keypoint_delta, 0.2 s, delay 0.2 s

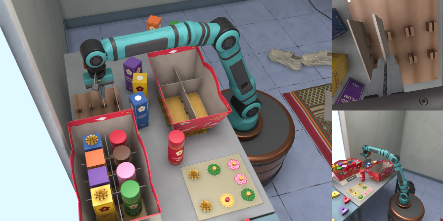R -261 1030 938, 0 100 0, -96 0 -28, 2. Base. Camera 1188, 0 77 64, 100 -1 0

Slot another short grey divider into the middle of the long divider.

R544395508496499500505499500 B500500500
